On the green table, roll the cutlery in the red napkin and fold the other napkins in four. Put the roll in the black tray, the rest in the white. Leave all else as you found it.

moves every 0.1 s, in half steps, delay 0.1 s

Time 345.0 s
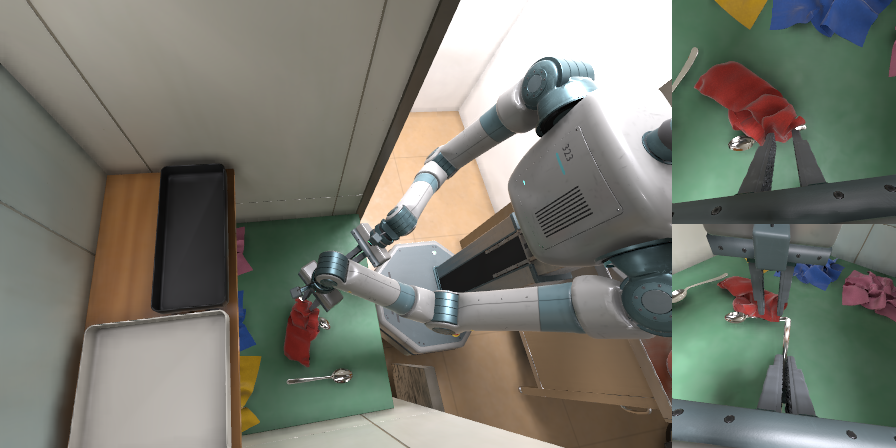C565 R528752321437569464450500587006e619726411 L508754297484598488439500579026e597713284

R480500539503526493500 L511482492494512509500
R478500539503526493500 L512484491496522509500
R476500540503526493500 L516486486496528509500
R476500540503526493500 L516484486496530509505
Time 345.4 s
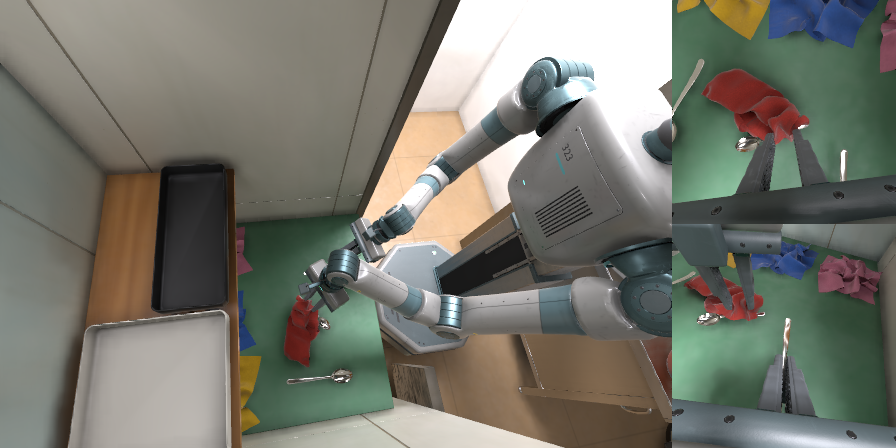C565 R524753329436572475465501593006e621727407 L510751295477596486446499584029e600716281

R476500540503526493500e487500476 L517486484494530509500
R476500540503526493500e485498477 L518486486494532509500
R476500540503526493500e484498475 L517486484494530509500
R477500538503526493500e486498470 L517488484496530509505
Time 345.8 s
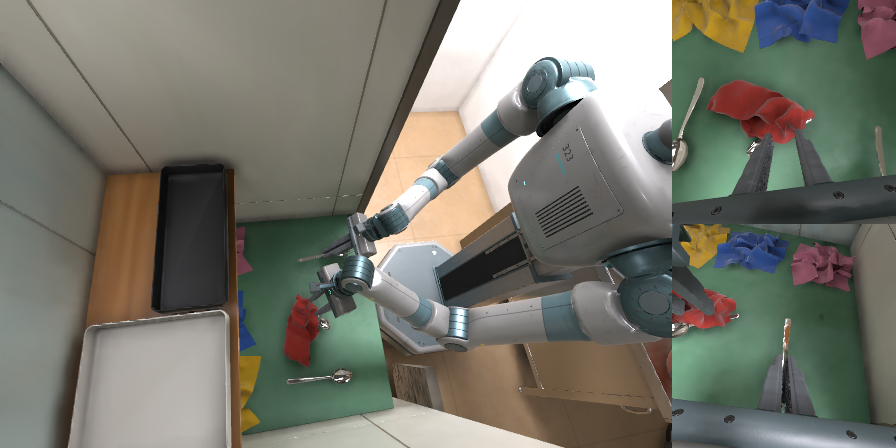C565 R519753336436576486480501598006e620728403 L512749293468594488463500593034e606719274

R479502537503526493500e486500470 L519492484497532507500
R480504533503524493500 L521496483501534504500
R485506528501518496500 L521498483500536502500
R490508521 L521500481500536500505
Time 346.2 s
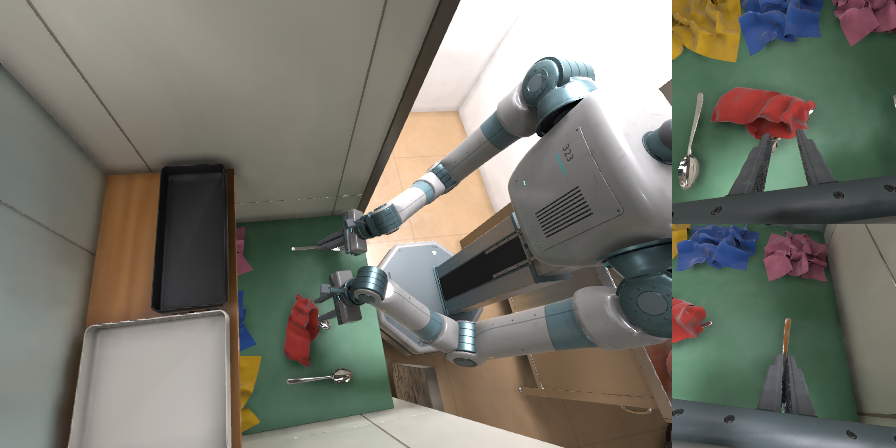C565 R515754342438578497496500600006e618727398 L515748290463593494483500599039e611720265

R495512513 L521500481500536500500e515494437
R496514509 L523502483500536500500
R497514507 L523502483500536500500
R499514506 L523502483500536500504
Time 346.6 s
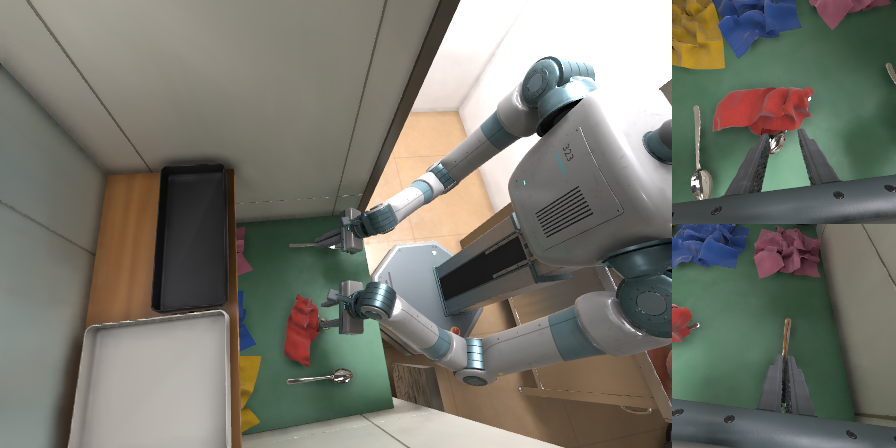C565 R513756345438579499498500600006e617727398 L519748286462593502506500600044e615720254

R499514506 L523500481500536500500
R497514507 L523500483500534500500
L516500488502524500500
hold
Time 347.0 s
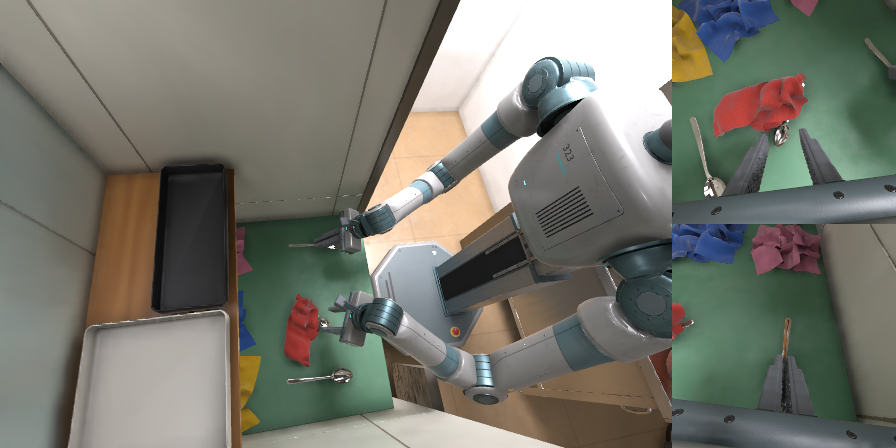C565 R513759346438579499498500600006e618727399 L523749283464593510528500596048e618719244

hold
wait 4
L500498500
hold
hold
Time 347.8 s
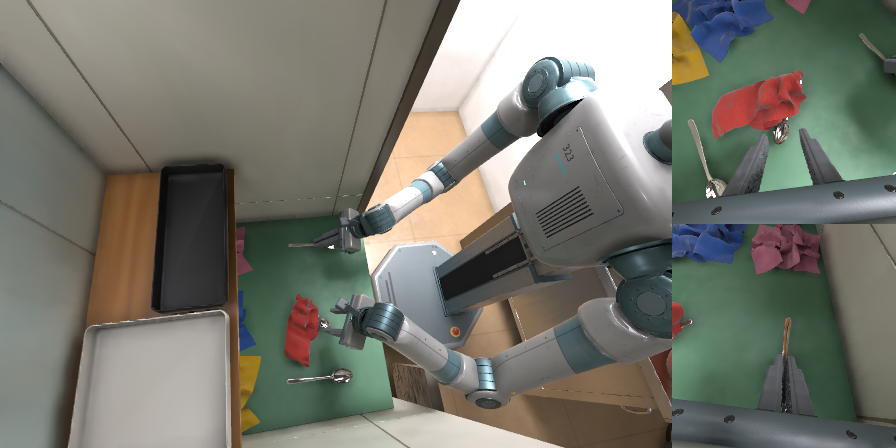C565 R513759346438579499498500600006e618727399 L523749282464593512530499595048e619718242

hold
hold
Le502512530
L500496502e508522558
Le511526580
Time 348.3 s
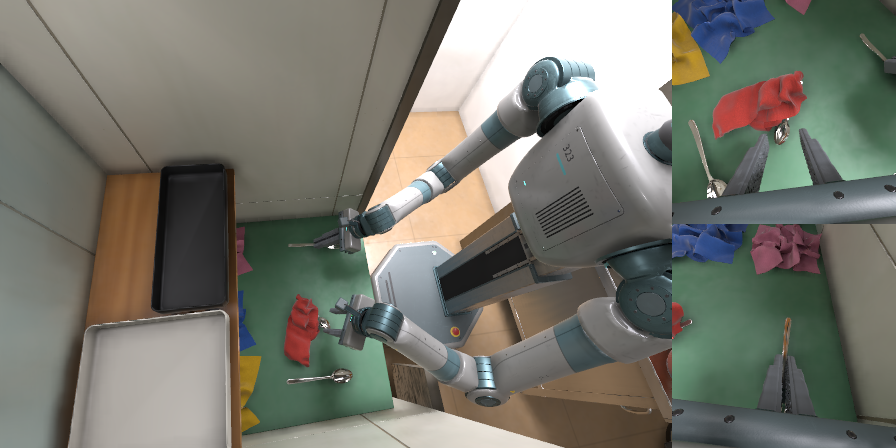C565 R513759346438579499498500600006e618727399 L523749282464593512530499595048e619718243

L502498502498500500500e511524583
Le510520586
Le508516586
Le503510573
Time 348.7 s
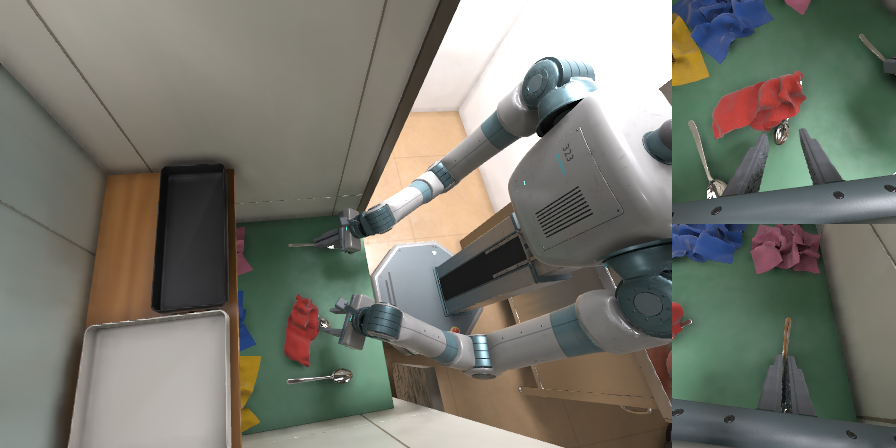C565 R513759346438579499498500600006e618727399 L523748283464593512531499595048e621723257

hold
hold
hold
R502498500502500500514 L498508500500504500500
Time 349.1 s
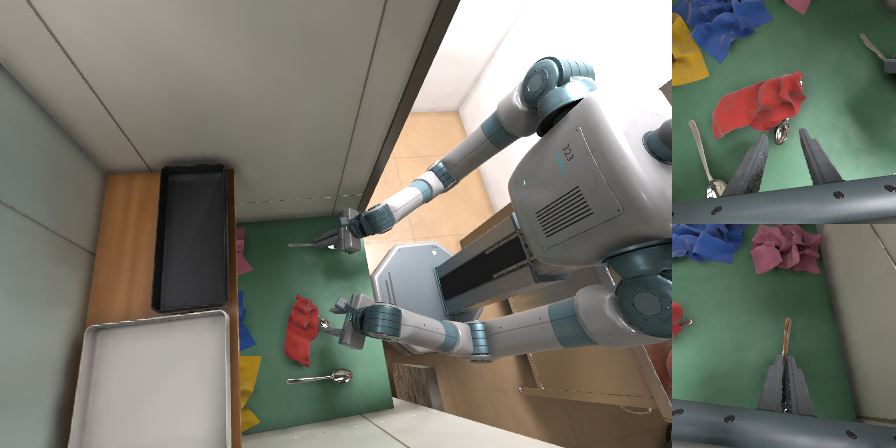C565 R513759346438579499498500600006e618727399 L523749282464593512531500595048e622725266

R502498502500500500522 L494518499500510500497
L491524498500512500500
R502494502500500500504 L491524498500512500500
R507482496 L494524499500512500500
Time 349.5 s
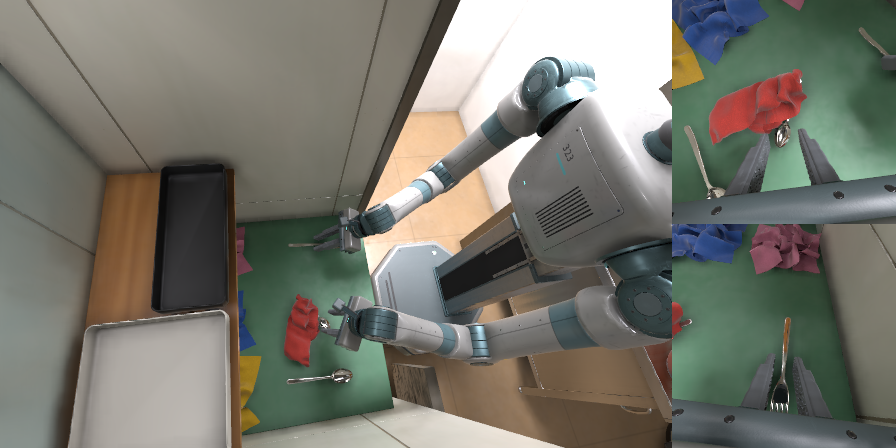C565 R513759346438579499498500600032e618727399 L522752282465593514536500593045e622724265

R511468494500500500504 L494522499498512500500
R515460493 L496520499
R517458492500500500504 L496518501500504500500
R517460494 L498518502
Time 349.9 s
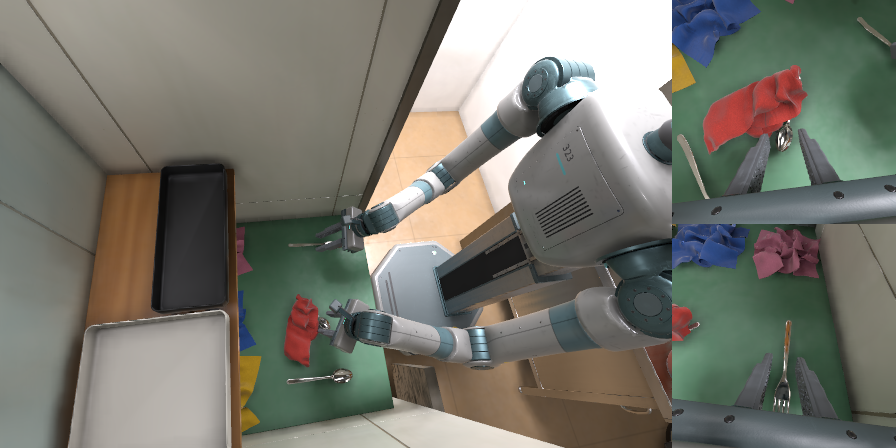C565 R514754345438579499498500600040e618727398 L520756282466593515541500591045e622724263

R516460490 L498518502
R512462477501496496500 L498516502
R508466460500494492505e467494468 L500516500
R506470450502492489500e457490460 L500510500
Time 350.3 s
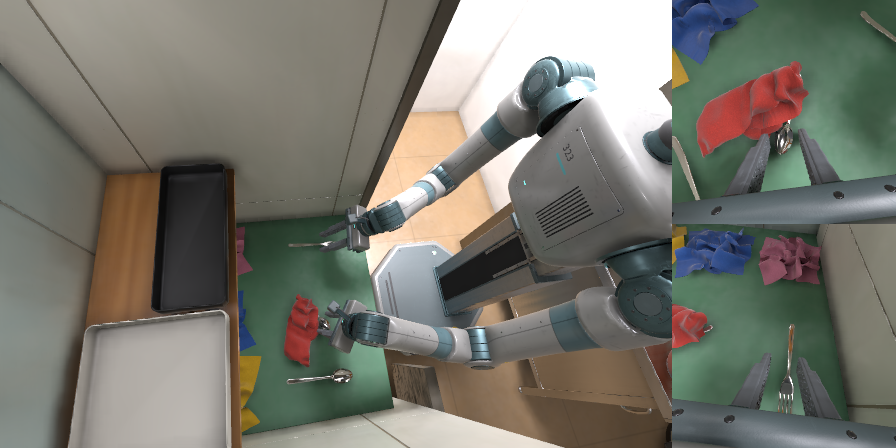C565 R517747342439580498497500600045e617727395 L520760282467593515542500591045e622724263

R505470446502492489500
R505468446500492490500
R505468448500492490505
R507468447499492488500
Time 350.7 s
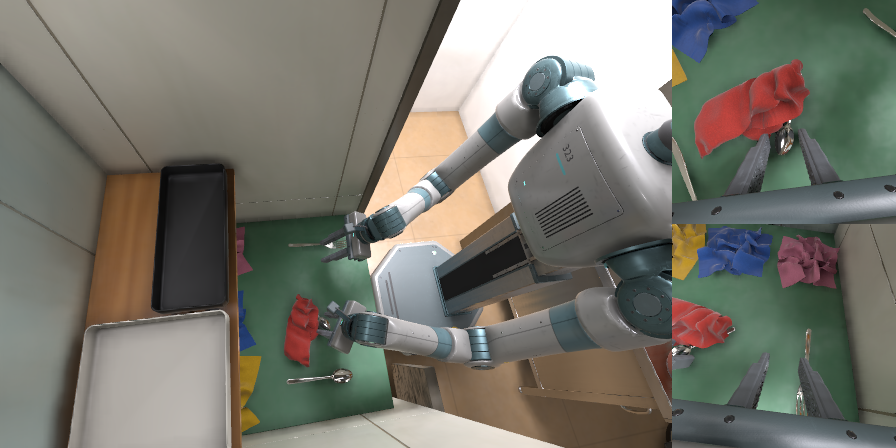C565 R517742332445583496492500600050e610725388 L519761282467593515542500591045e622724263

R506470450502492489500
R503480467
R503490485
R502496498500500498500
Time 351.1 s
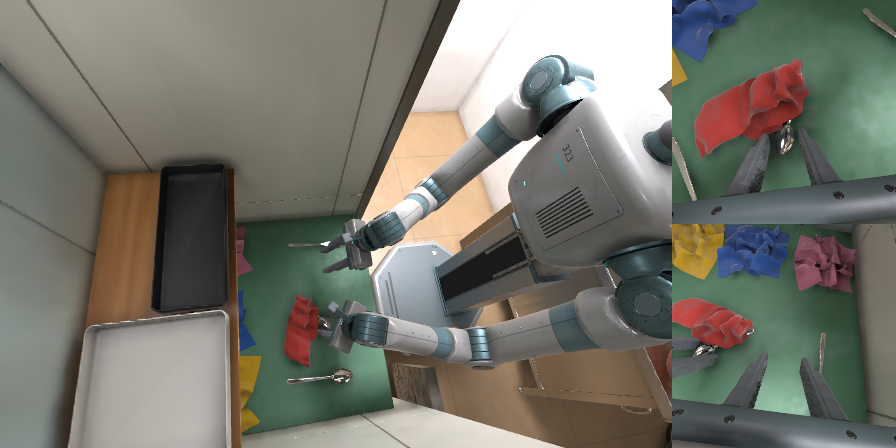C565 R518738324450586495488499599050e604723379 L519761282467593515542500591045e623724263

hold
R502498502
L502498502500500500491
L506498499
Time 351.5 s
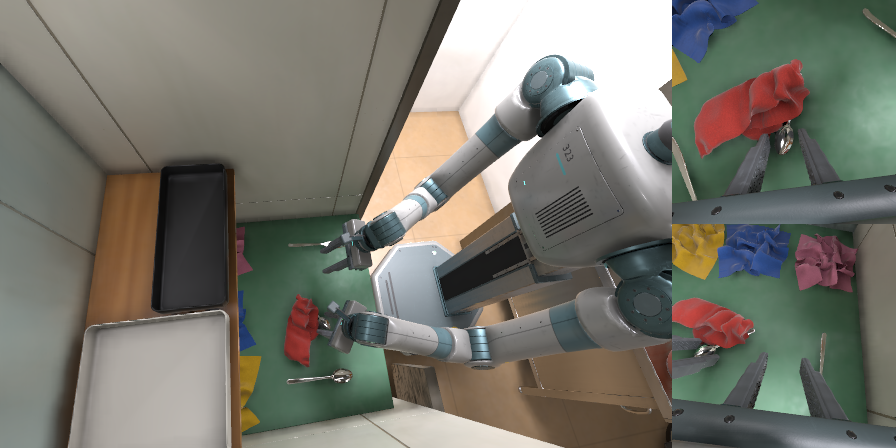C565 R518737324450587494488500599050e604723379 L520761282467593515542500591042e623724263

L510498498500500502475
hold
hold
L500498500500500500497
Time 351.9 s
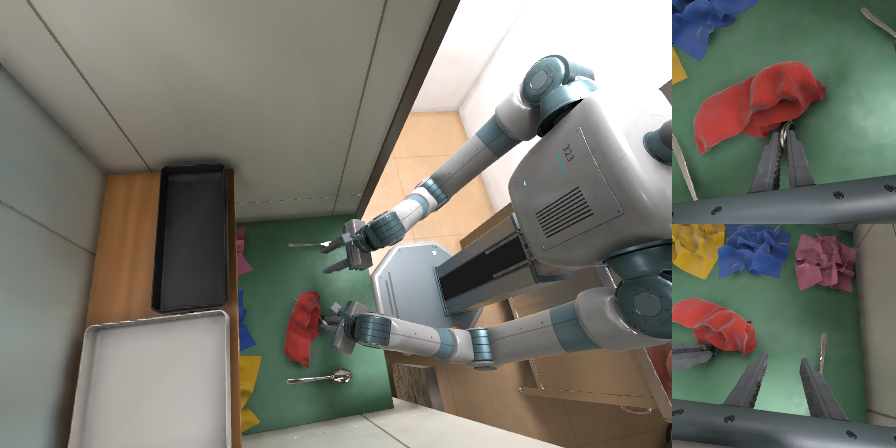C565 R518737324450587494488500599050e604723379 L521761282466593516542500591011e624725262

hold
hold
hold
hold
L502502500498500500500
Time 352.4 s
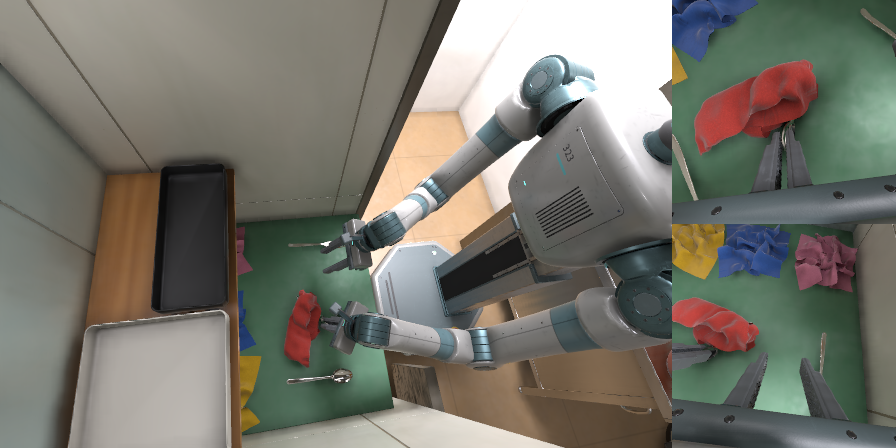C565 R518737324450587494488500599050e604723379 L521761282466593516542499591007e624725262

hold
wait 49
L502500500
L502498500
L510498490
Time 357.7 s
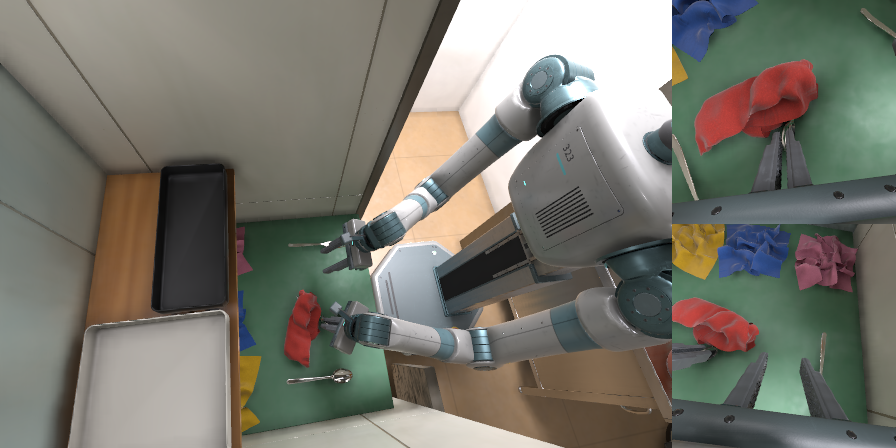C565 R518737324450587494488500599050e604723379 L521760282466593516542500591007e624725262

L518498480
L527498472
L529496471
L529498471e522504487
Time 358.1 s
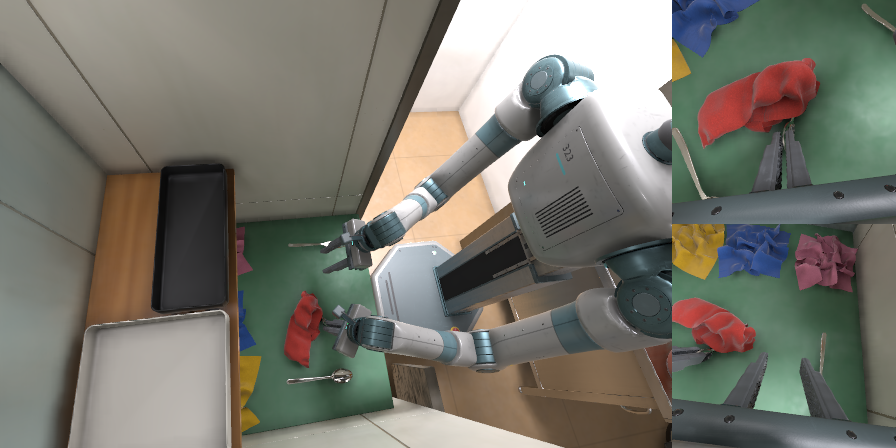C565 R518737324450587494488500599050e604723379 L523760279466593516542500591007e626725260

L527498474
L527498474
L527496472
L527496472
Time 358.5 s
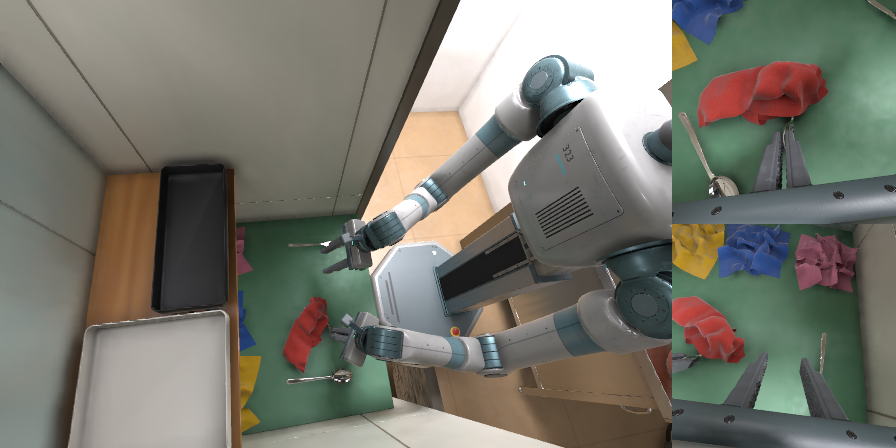C565 R518737324450587494488500599050e604723379 L528760274466593516542500591006e631726257

L527496474500500500495
L528498476
L526496478
L523498485500490500500
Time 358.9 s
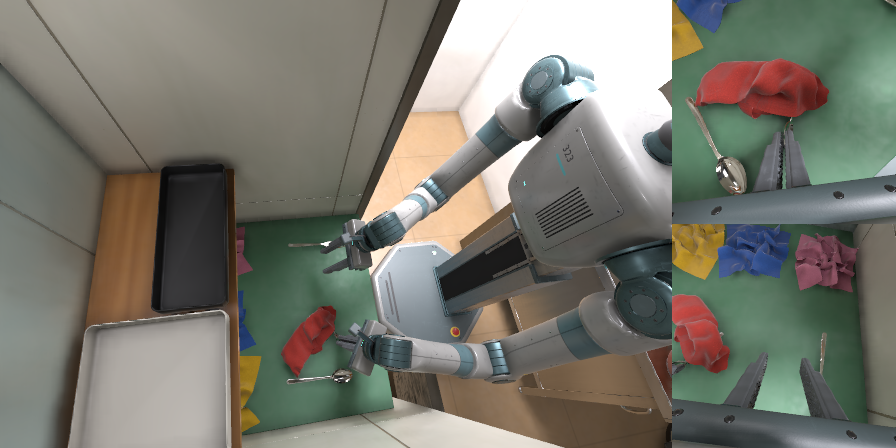C565 R518737324450587494488500599050e604723379 L533759269466593516542500591005e635726254

L520498488500480500500
L519498494500474500500
L518498496498472500500
L516498499498472500500
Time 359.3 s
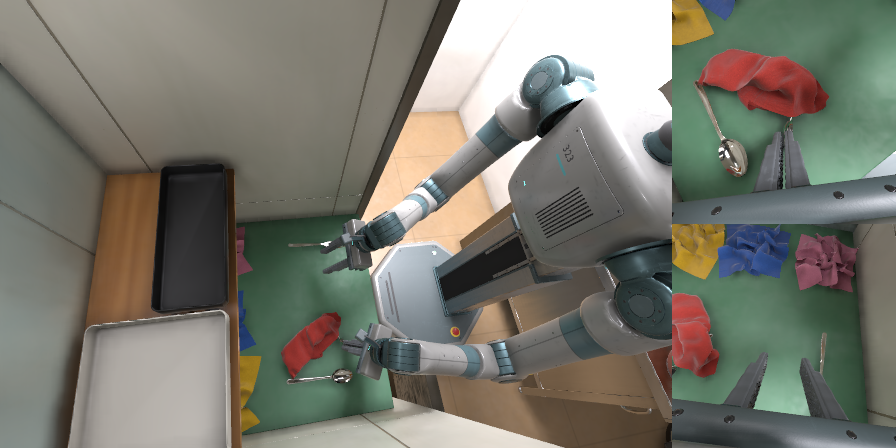C565 R518737324450587494488500599050e604723379 L536759266464593513533500594005e640727255

L516498497498470502500
L516498499500470502500
L518498498500472502500
L518498498500472500500
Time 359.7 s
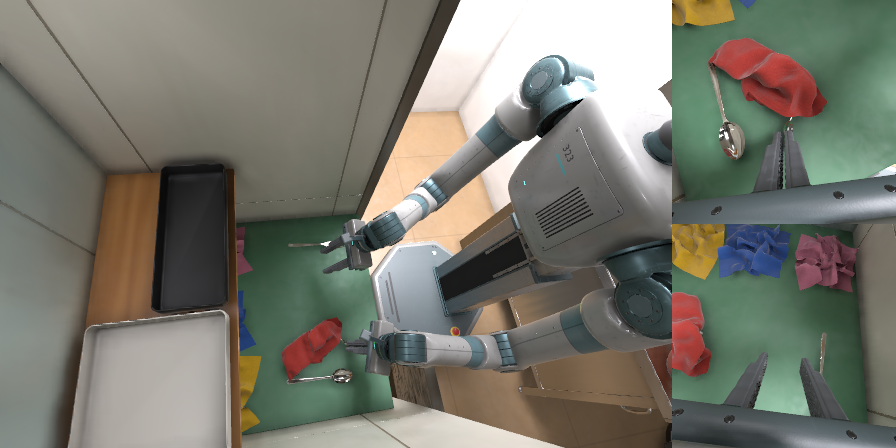C565 R518737324450587494488500599050e604723379 L539759265462592505515500599005e644728261

L518498496498472500500
L518498496498472500500
L518498496498472502500
L518498496500472502500
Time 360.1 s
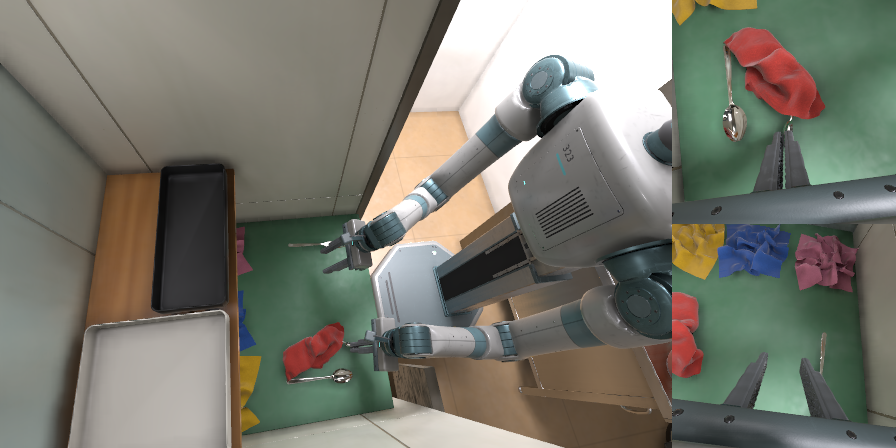C565 R518737324450587494488500599050e604723379 L542759264461592498497501600005e647729268

L518498498500470502500
L520498498500470500500
L518498498500470500500
L518498496498472502500e508498547
